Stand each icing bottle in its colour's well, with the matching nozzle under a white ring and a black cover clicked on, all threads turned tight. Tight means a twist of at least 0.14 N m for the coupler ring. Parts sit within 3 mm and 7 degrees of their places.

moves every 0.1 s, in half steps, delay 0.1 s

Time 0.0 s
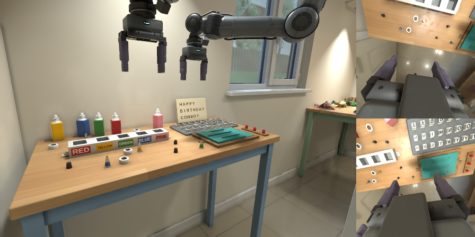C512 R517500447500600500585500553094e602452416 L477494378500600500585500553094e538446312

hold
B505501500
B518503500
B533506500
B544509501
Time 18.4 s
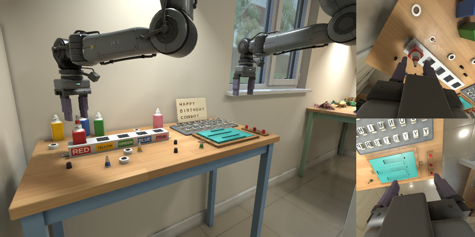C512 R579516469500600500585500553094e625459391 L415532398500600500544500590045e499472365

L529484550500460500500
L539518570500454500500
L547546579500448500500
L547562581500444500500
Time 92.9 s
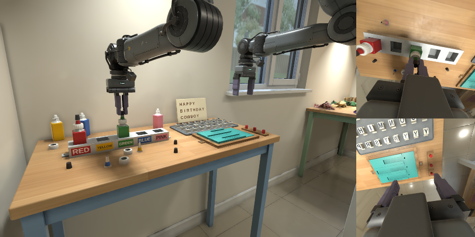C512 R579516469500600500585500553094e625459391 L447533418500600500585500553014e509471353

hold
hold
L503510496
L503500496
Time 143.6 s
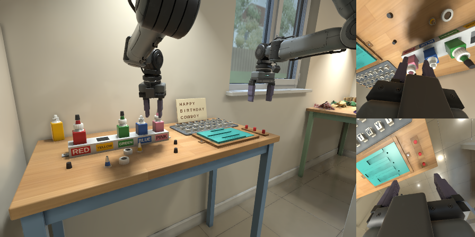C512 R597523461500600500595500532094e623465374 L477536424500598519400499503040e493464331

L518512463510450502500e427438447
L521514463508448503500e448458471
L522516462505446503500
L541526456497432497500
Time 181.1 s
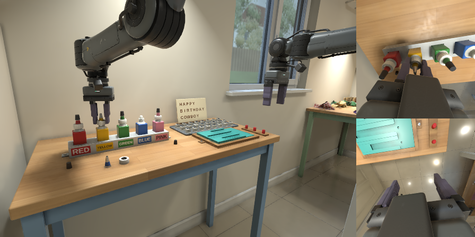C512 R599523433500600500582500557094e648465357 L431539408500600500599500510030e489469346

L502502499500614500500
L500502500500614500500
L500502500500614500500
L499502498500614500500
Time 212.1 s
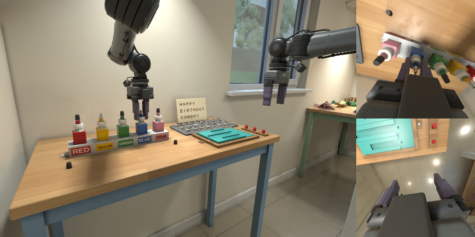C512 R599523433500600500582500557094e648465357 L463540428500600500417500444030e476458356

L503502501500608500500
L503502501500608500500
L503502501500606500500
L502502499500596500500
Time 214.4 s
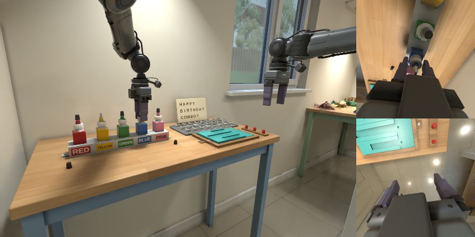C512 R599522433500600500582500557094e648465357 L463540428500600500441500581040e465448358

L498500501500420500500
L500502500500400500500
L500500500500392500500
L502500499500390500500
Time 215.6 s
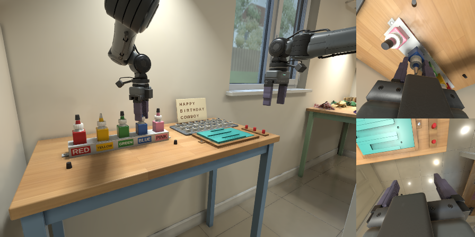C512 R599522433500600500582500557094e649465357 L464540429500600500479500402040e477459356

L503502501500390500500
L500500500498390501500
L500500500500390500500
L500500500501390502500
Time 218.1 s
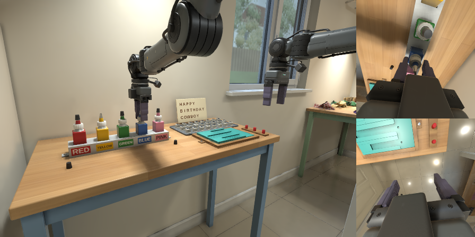C512 R599523433500600500582500557094e649465357 L464540429500600500441500581040e509473352

hold
hold
hold
L500500500500502500493
L500500500500522500500
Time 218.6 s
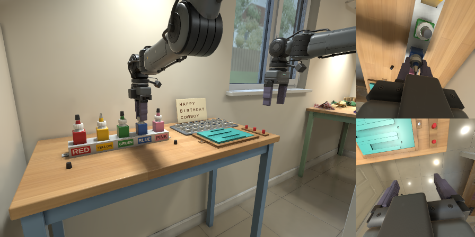C512 R599522433500600500582500557094e648465357 L463540429500600500442500581030e509473352

L499500498500550500504
L499500498502578499500
L500500500500598500500
L500500500500604500500
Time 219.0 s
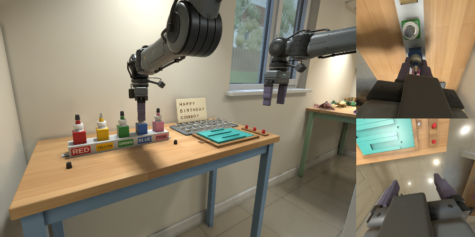C512 R599523433500600500582500557094e648465357 L464540428500600500484500599029e509474351

L500500500500606500500
L498500501500606500500
L498500501500604500500
L499500503502606499500
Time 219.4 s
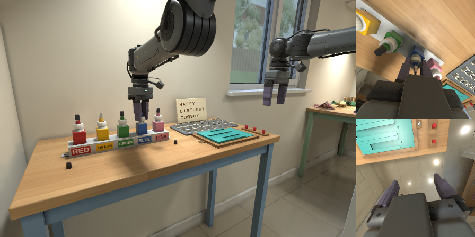C512 R599523433500600500582500557094e648465357 L464540428500600499561500579030e506473350

L499500503502606499500e468492507
L501500502501606502500
L501500502500606500500
L501500502500606500500
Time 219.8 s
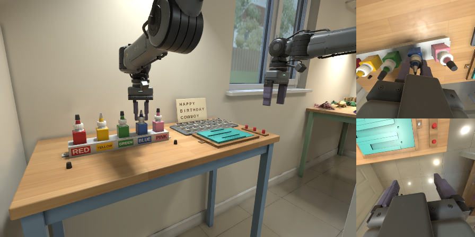C512 R599523433500600500582500557094e648465357 L463540428499600500600501508030e499471352

L501500502502606499500
L501500502501606497500
L501500502500606500500
L501500502500606500500
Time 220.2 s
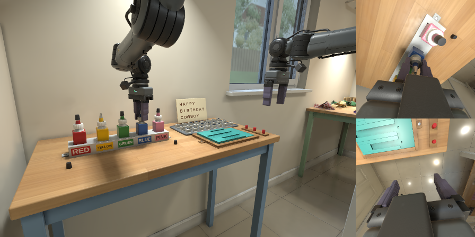C512 R599523433500600500582500557094e648465357 L463540428500600500574500432030e490467354

L501500502500606500500
L501502502500606500500
L503502501502604499500
L502502499502604499500
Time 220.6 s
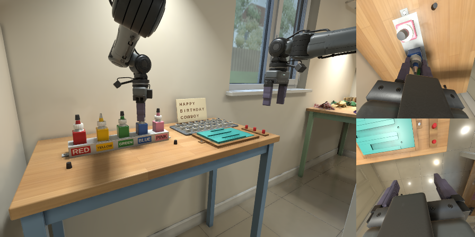C512 R599523433500600500582500557094e648465357 L463540429500600499500499400030e480461355

L503502501500606500500
L503502501500606500500e478482504
L503502501502608499500
L502500499502608499500
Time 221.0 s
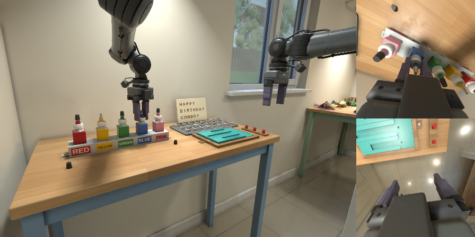C512 R599523433500600500582500557094e648465357 L463540429500600500427499432029e474456356

L503500501500606500500
L501500502500600500500
L501500502501594497500
L502500499501588497500e488486503
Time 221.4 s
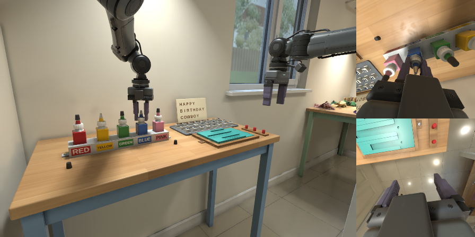C512 R599522433500600500582500557094e648465357 L463541429499600500400499504030e469451358

L502500499500580500500
L502500499500570500500
L503500501499560498490
L502500499500544500500
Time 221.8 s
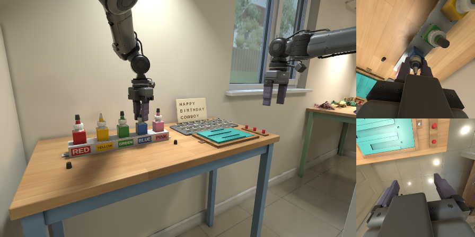C512 R599523433500600500582500557094e648465357 L463541429500600500418500558030e466448358

L502500499500530500500
L502500499499518498500
L502500499
hold
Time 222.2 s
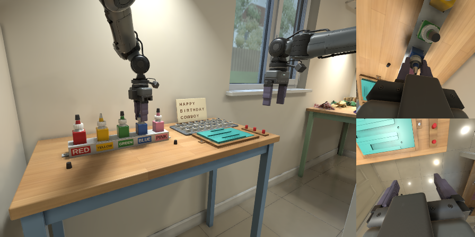C512 R599522433500600500582500557094e648465357 L463541429500600500430500572029e465447359

hold
L502500499500504500504
hold
hold
L502500499500502500511
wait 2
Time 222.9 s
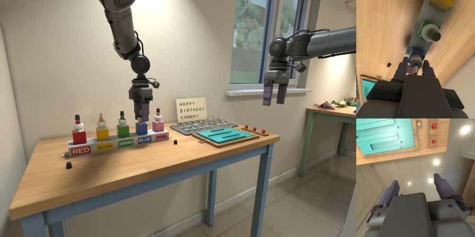C512 R599522433500600500582500557094e648465357 L464541429500600500431500572040e465447359

hold
L498490501
L498464501
L503442501502496499500e472474493
L509436500503486496500e467464491
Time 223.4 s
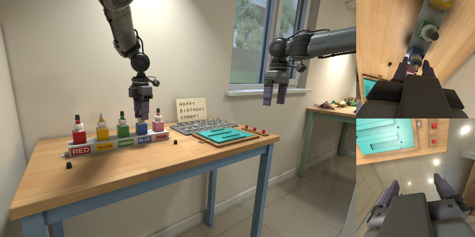C512 R599522433500600500582500557094e648465357 L464537428500600500431500573041e464446358

L527450496505474496500e472470487
L561476493508460494500e479484479
L589504491511448490500e494512469
L603526488514438491500
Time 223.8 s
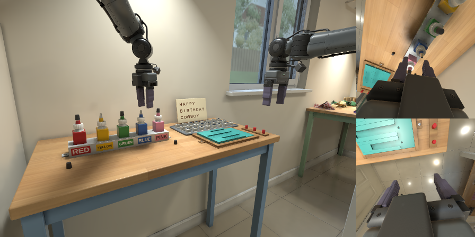C512 R599523433500600500582500557094e648465357 L470527428502600505418499558041e457440355

L603546488517432494500
L594566493520432495500e544570448
L571578495518436496500e549566450
L545582496515442499500
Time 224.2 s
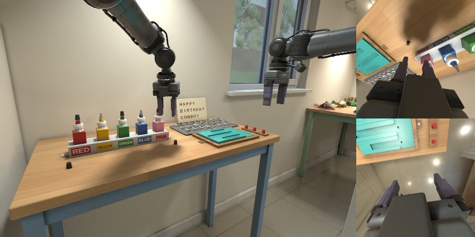C512 R599523433500600500582500557094e648465357 L493536426502598519401499511041e463452345

L521574499514452502500
L506558499510466502500
L498540501505478502500
L497522504504490503500
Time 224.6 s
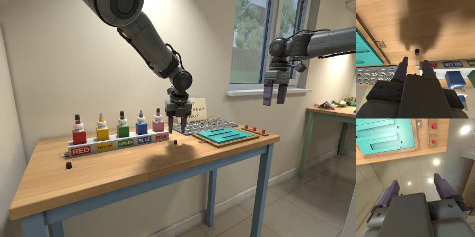C512 R599523433500600500582500557094e649465357 L499552425493596527403500475041e471460339

L498508501503498501500
L497502499
hold
hold
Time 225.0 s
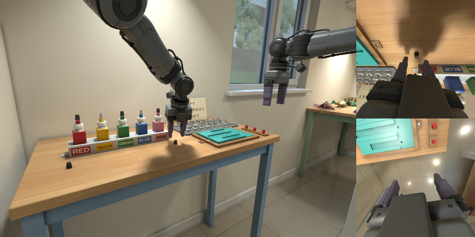C512 R599523433500600500582500557094e648465357 L499555425491596528404500470041e472461339

hold
L500500500
L500508500500500500490
L501526502
L501536502
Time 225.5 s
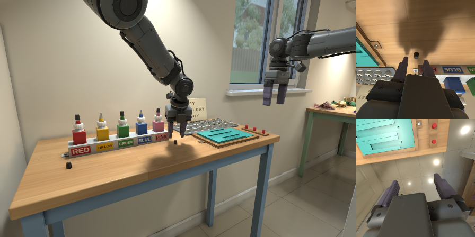C512 R599523433500600500582500557094e648465357 L499557425491596528404500471040e472461339

L498532501
L500520500
L500508500
hold
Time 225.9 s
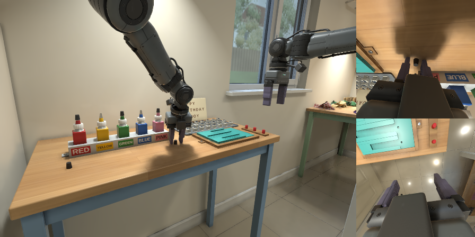C512 R599522433500600500582500557094e649465357 L499563426491596528404500471031e475462341

hold
L499500498500500500478
hold
hold
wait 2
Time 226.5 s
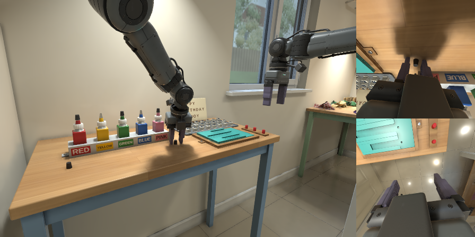C512 R599522433500600500582500557094e648465357 L499563426491595528404500471027e475462341

hold
L500498500
L498478501500486500500
L494450501500470500500
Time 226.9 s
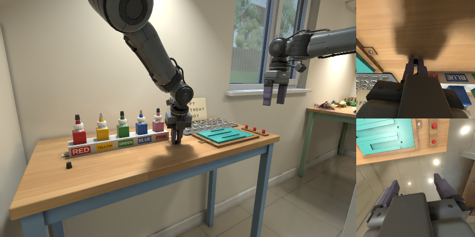C512 R599523433500600500582500557094e648465357 L499562425491596528405500469014e475462341

L479424501500444500500
L460406504498420501500e537528476
L439404507498408501500e564542485
L422412508500406500500e583546502
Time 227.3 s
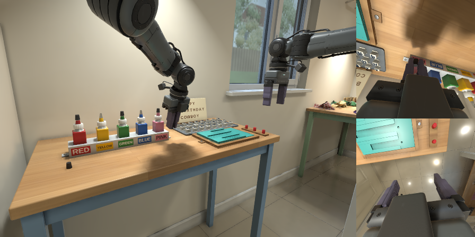C512 R599523433500600500582500557094e648465357 L492544426479596521430501428014e478465336

L410424506498406501500e586538523
L406436503498408501500e573522541
L418450504498418501500e542506546
L429464505498430501500e514496544
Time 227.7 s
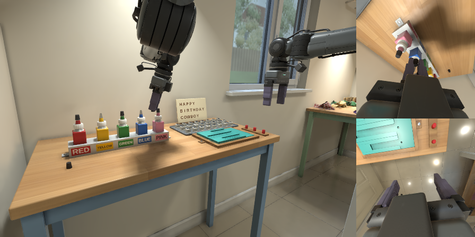C512 R599522433500600500582500557094e649465357 L473528427471596503493501400014e495473340

L449486504499448503500e496492533
L466506503499466503500e486492522
L482512500500482500500e489494510
L494508501
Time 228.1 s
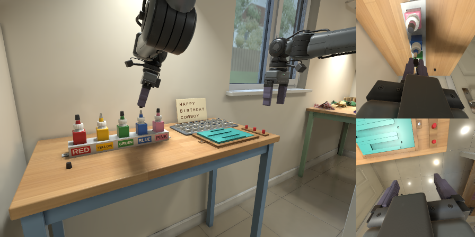C512 R599523433500600500582500557094e649465357 L463526428471595491528500404014e496472348

hold
L503502501500500500500
hold
hold
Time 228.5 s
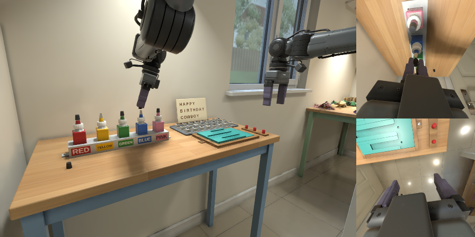C512 R599523433500600500582500557094e648465357 L463527428472596491529500404014e495471348

L500500500
hold
L500504500
L502516499
L503524501
L500520500
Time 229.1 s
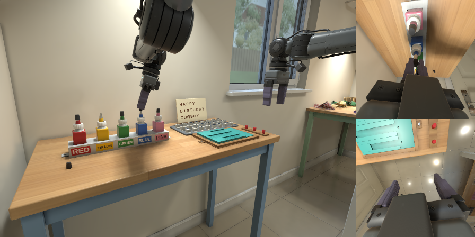C512 R599522433500600500582500557094e648465357 L463529428472596491529500404014e495471348

L500516500
L500516500
L500518500
L502522499
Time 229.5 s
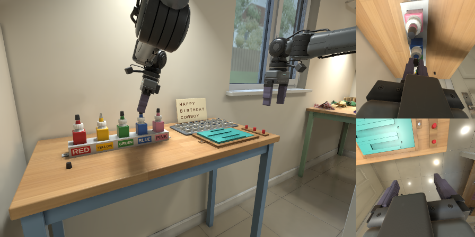C512 R599522433500600500582500557094e648465357 L463532428471595491529500404014e493470348

L501526497
hold
L502518495
L502506495
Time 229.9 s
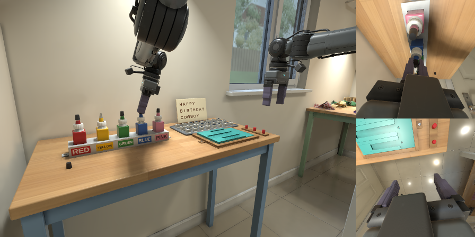C512 R599523433500600500582500557094e649465357 L463533429471595491529500404014e492470348

L502498495
hold
hold
hold
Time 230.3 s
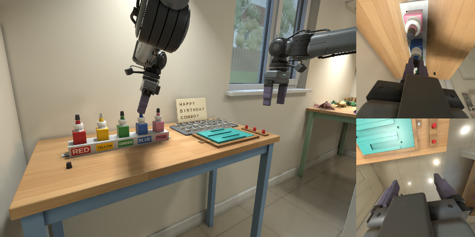C512 R599523433500600500582500557094e648465357 L463533428472596491529500404014e493470348

hold
L500498500500500500516
hold
hold
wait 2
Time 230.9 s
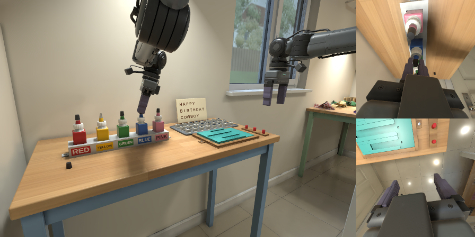C512 R599522433500600500582500557094e648465357 L463532428472596491529500404024e493470348

hold
L502492499
L500470500500498500500
L494456492501494497500
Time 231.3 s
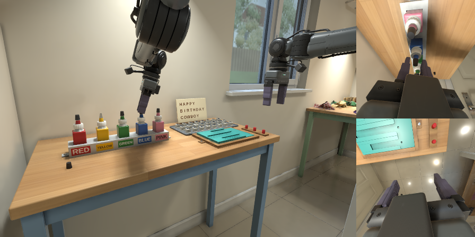C512 R599522433500600500582500557094e648465357 L463531428472596491529500404030e493471348

L480460472502488495500
L463476447502482495500
L447494426503476492500
L436508413504472489500
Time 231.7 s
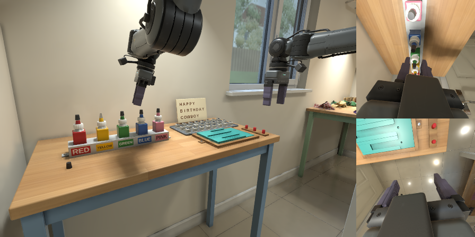C512 R599522433500600500582500557094e648465357 L458523422476597491538500407030e499473345

L434518408505470491500
L432524408505470491500
L433528410505470491500
L435532411507470492500
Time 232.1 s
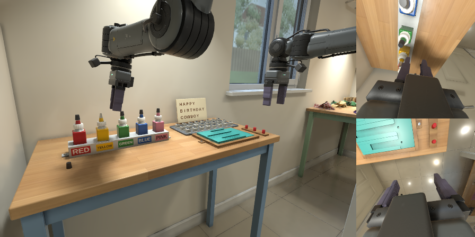C512 R599522433500600500582500557094e648465357 L444527402486598490557500418030e502475338

L437538415508470494500
L439546418508470494500
L441558424508470494500
L451566435508472494500
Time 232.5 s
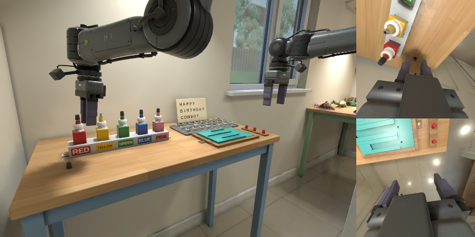C512 R599522433500600500582500557094e648465357 L430536383494600494575500434030e501476332

L464570453506476495500
L478566473505480497500
L489554487505486497500
L497536495504490498500
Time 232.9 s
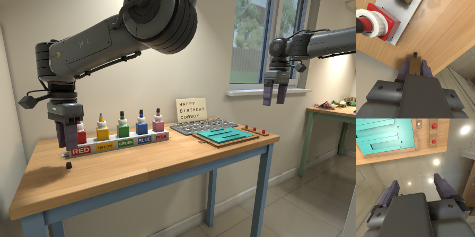C512 R599522433500600500582500557094e648465357 L421551372499600498586500450030e494474328

L498518501
L499508503
hold
hold
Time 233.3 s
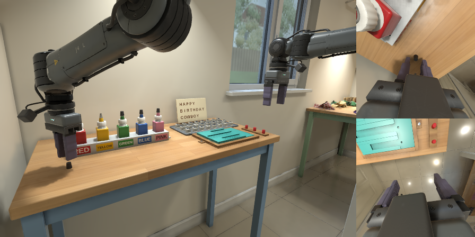C512 R599522433500600500582500557094e648465357 L421556371500600500589500454030e492473328

hold
hold
L502500499
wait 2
L500498500
hold
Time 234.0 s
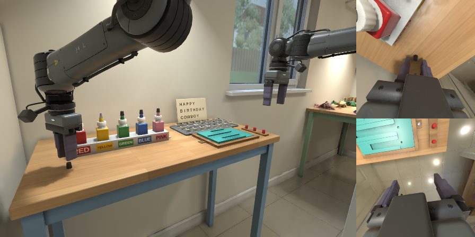C512 R599522433500600500582500557094e648465357 L421556371500600500588500453030e492473328

hold
L501520502
L499540503
L499536503
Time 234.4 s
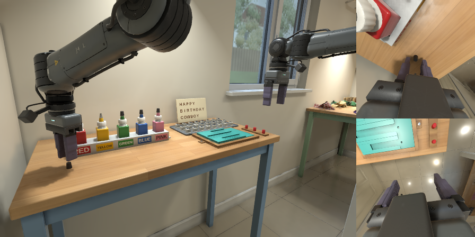C512 R599522433500600500582500557094e648465357 L421558371500600500588500453030e492473328

L500524500
hold
hold
L500500500
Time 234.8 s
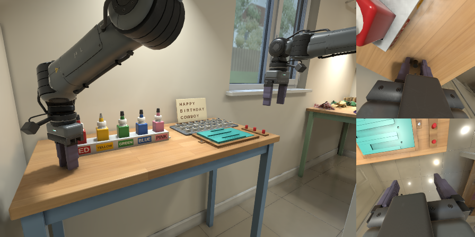C512 R599522433500600500582500557094e648465357 L421564371500600500588500453030e489472329

hold
L500500500500500500478
L500500500
hold
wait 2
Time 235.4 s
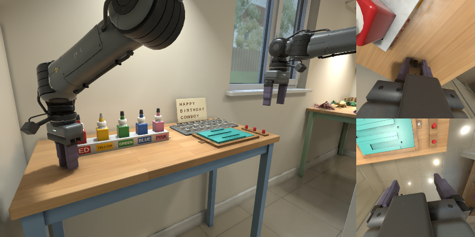C512 R599522433500600500582500557094e648465357 L421564371500600500588500453026e489472329

hold
L501496502
L502472504
L503446510
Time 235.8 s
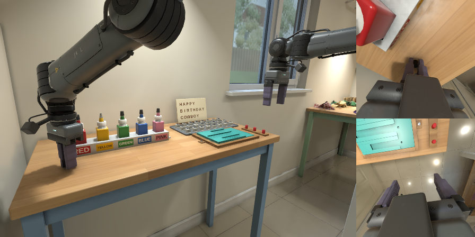C512 R599523433500600500582500557094e648465357 L421563371500600500588500453014e489472329

L508426530
L515414555
L520416575
L523422584
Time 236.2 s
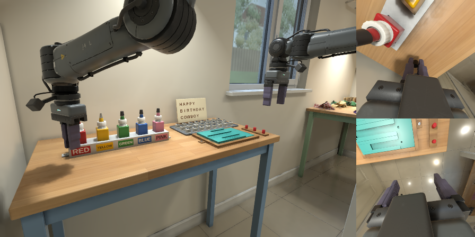C512 R599523433500600500582500557094e649465357 L423548378500600500588500453014e495474332

L524426588
L523432584
L520444575
L519460564
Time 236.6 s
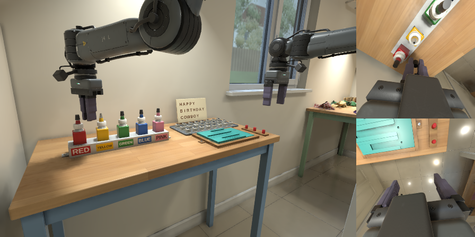C512 R599522433500600500582500557094e649465357 L428531397500600500588500453014e498473344

L513484547
L509504529
L503510512
L502508504
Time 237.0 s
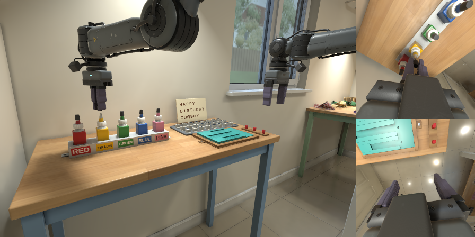C512 R599522433500600500582500557094e649465357 L431527408500600500588500453014e497471349

hold
hold
hold
L500512500
